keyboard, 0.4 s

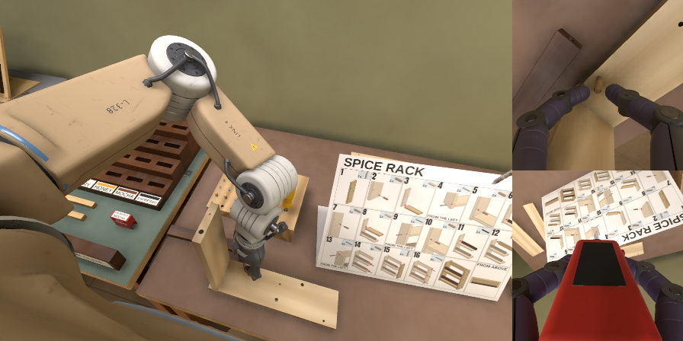R 349 176 213, 12 97 22, -80 -3 60, 34, tips 0 -26 145, 0 25 146. L -28 593 234, -12 99 3, 47 9 -88, 14, tips 0 16 146, 0 -15 147. Base. Camera 643, 0 74 67, 100 0 0

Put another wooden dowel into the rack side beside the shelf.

R> x15 L> d1 r8 w1 x1 thumb 0 -2 1 index 0 3 0
